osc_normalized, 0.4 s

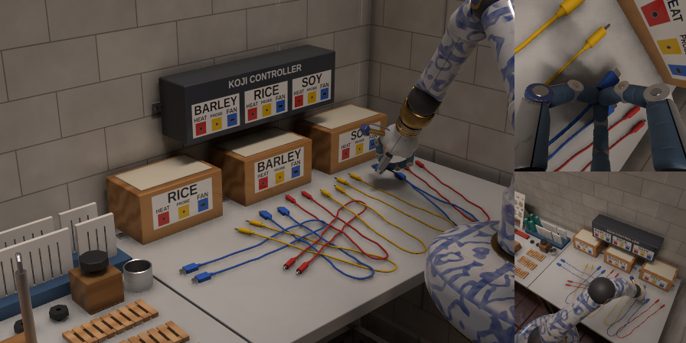R 613 -247 838, 52 -12 -84, 23 -93 28, 1, tips 0 -10 131, 6 3 130, -8 6 132. Base. Camera -500 1107 1548, 70 -60 -38, -65 -76 -1

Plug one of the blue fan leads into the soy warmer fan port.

[0.024, -0.041, 0.087, 0.004, -0.022, 0.014, 1.00, 0.000, 0.011, 0.000, -0.015, -0.005, -0.011, 0.013, -0.002, -0.009, 0.000, 0.000, 0.000]
